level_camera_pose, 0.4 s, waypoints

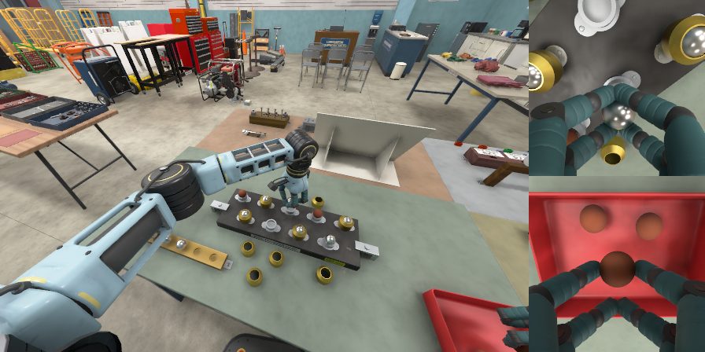R 521 487 39, -1 100 0, -98 -1 21, 25, tips 19 -20 130, 19 21 131, -19 6 126, -19 -6 126. L 90 474 375, -1 100 -1, -48 0 88, 0, tips 20 4 128, 19 -7 129, -19 -6 129, -19 10 129. Base. Camera 1419, 0 69 72, 100 0 0
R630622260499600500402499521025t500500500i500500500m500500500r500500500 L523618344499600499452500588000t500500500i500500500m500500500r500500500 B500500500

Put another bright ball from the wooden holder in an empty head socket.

R633635258500600500403500522010t500515495i500475490m500492496r500508496 L523626345500600500452500588000t498485491i500525484m500525483r500472482
